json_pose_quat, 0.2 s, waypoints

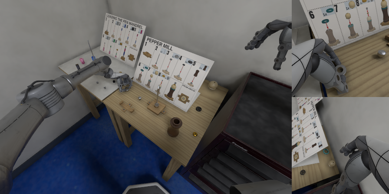R 477 -440 383, 0 0 -100, 100 0 0, 104, tips 9 -10 133, 25 112 135, 7 113 135, -11 113 131. L 734 48 5, -34 -26 -90, -61 79 0, 15, tips 16 -28 122, 18 -71 124, 7 -47 73, -11 -44 64. Base. Camera 132 -10 624, 64 -7 -76, -11 -99 0
{"right": {"position": [0.477, -0.440, 0.383], "rotation": [0.001, -0.707, -0.707, 0.000], "gripper": 0.104, "thumb": [0.009, -0.010, 0.133], "index": [0.025, 0.112, 0.135], "middle": [0.007, 0.113, 0.135], "ring": [-0.011, 0.113, 0.131]}, "left": {"position": [0.734, 0.048, 0.005], "rotation": [0.210, 0.312, -0.924, 0.070], "gripper": 0.015, "thumb": [0.016, -0.028, 0.122], "index": [0.018, -0.071, 0.124], "middle": [0.007, -0.047, 0.073], "ring": [-0.011, -0.044, 0.064]}, "base": [0.000, 0.000, 0.000]}

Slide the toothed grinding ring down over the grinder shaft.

{"right": {"position": [0.477, -0.440, 0.384]}, "left": {"position": [0.734, 0.048, 0.020], "rotation": [0.215, 0.312, -0.923, 0.069], "gripper": 0.000, "thumb": [0.016, -0.032, 0.122], "index": [0.018, -0.068, 0.123], "middle": [0.007, -0.048, 0.073], "ring": [-0.011, -0.045, 0.064]}, "base": [0.000, -0.001, 0.001]}
